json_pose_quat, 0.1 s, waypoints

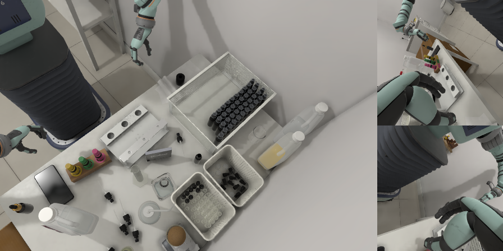R 461 -132 146, 24 16 -96, -54 84 0, 38, tips 13 14 105, 20 65 106, 6 64 105. L 424 325 182, 30 9 -95, -23 97 2, 38, tips 12 -14 104, 20 -65 105, 6 -65 105. Base. Camera 917 9 928, -23 32 -92, 66 74 9
{"right": {"position": [0.461, -0.132, 0.146], "rotation": [0.140, -0.280, 0.949, 0.043], "gripper": 0.038, "thumb": [0.013, 0.014, 0.105], "index": [0.020, 0.065, 0.106], "middle": [0.006, 0.064, 0.105]}, "left": {"position": [0.424, 0.325, 0.182], "rotation": [0.157, -0.113, 0.981, 0.028], "gripper": 0.038, "thumb": [0.012, -0.014, 0.104], "index": [0.020, -0.065, 0.105], "middle": [0.006, -0.065, 0.105]}, "base": [0.000, 0.000, 0.000]}

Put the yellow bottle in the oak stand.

{"done": true}
